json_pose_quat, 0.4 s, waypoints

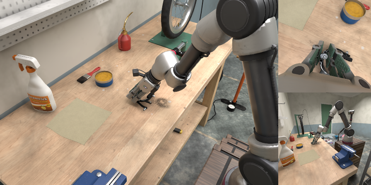R 131 -643 41, 16 -54 -83, -98 -21 -5, 19. Camera 763 -185 755, -62 -42 -67, -57 82 0
{"arm": {"position": [0.131, -0.643, 0.041], "rotation": [0.166, 0.739, -0.605, 0.244], "gripper": 0.019}}

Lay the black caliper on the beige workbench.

{"arm": {"position": [0.169, -0.663, 0.076], "rotation": [0.163, 0.750, -0.591, 0.249], "gripper": 0.000}}
